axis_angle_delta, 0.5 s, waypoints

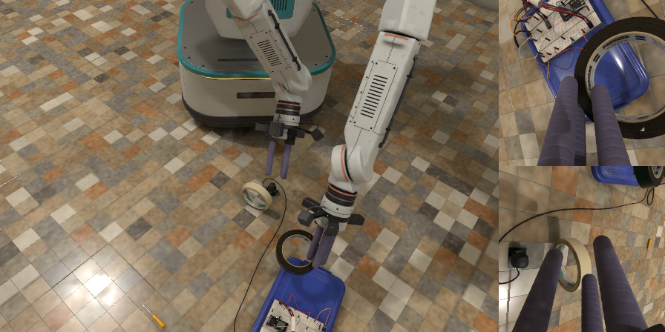R 519 29 134, 64 -15 -75, 74 35 57, 38. L 766 90 115, 49 -26 -83, -73 -65 -22, 18. Camera 1142 -126 915, -64 8 -77, 7 100 4

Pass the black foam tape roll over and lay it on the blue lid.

right position: -0.7 0.4 -5.9; rotation: -0.95 0.32 -0.01 6.9; gripper: 3.8
left position: 2.7 2.7 -4.4; rotation: 0.20 -0.94 0.28 6.8; gripper: 1.4
